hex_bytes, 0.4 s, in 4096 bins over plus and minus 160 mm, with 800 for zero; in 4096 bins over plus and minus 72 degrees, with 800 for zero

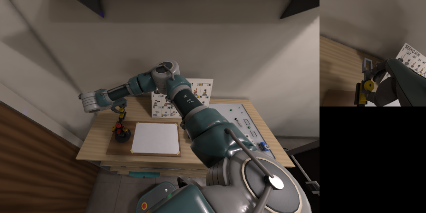R -242 512 410, 3 100 8, 40 -8 91, 29, tips 15 25 124, 24 68 125, 6 70 126, -10 43 56, -22 42 51. Base. Head -29 50. Camera 697, 0 77 64, 100 0 0

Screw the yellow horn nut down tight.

7F080580680885D2F5AF38008008008008008008007FD7F48017E98468017EF837800800800800800
